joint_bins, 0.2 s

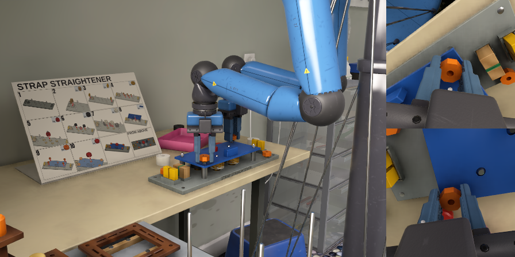R joints -32 -12 118 0 -106 -131, 314 -69 62, 0 0 -100, 29 96 0, 27. L joints -12 -21 125 0 -104 130, 295 171 61, 0 0 -100, 88 48 0, 27. Torso joints 686. Base. Camera -185 1143 404, 46 -86 -24, -88 -47 0

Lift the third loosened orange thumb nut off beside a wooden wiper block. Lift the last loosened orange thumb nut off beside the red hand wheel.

128 129 128 128 128 120 0 128 129 128 128 128 136 0 128 128 128 128
